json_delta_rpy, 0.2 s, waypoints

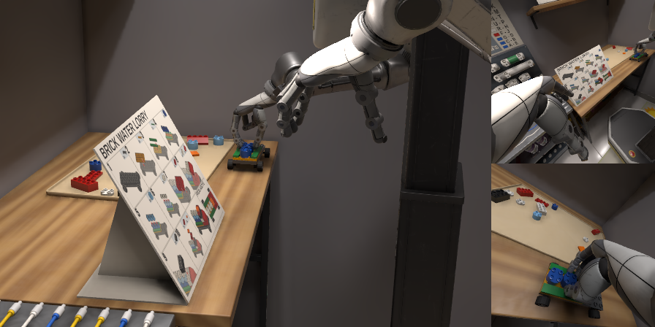R 371 -340 65, 1 5 -100, 99 -12 0, 22, tips 15 30 134, 25 69 136, 5 68 135, -11 47 60. L 30 500 345, -7 -33 -94, -98 19 0, 104, tips 9 10 133, 25 -112 135, 6 -113 135, -11 -113 131. Base. Camera -87 1430 578, 24 -92 -30, -97 -26 2

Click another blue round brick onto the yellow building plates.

{"right": {"position": {"x": -0.4, "y": 0.1, "z": -8.8}, "rotation": {"roll": -1.9, "pitch": 0.1, "yaw": 0.0}, "grip": 0.07, "thumb": {"thumb_x": 1.0, "thumb_y": 36.1, "thumb_z": -15.1}, "index": {"index_x": -2.7, "index_y": -21.1, "index_z": -8.0}, "middle": {"middle_x": 0.1, "middle_y": -16.2, "middle_z": -7.9}, "ring": {"ring_x": 0.0, "ring_y": 0.1, "ring_z": 0.0}}, "left": {"position": {"x": 0.1, "y": 0.0, "z": -0.1}, "index": {"index_x": 0.1, "index_y": 0.0, "index_z": 0.0}}, "base": {"forward": 0.1, "left": 0.0, "turn_left": 0.0}}
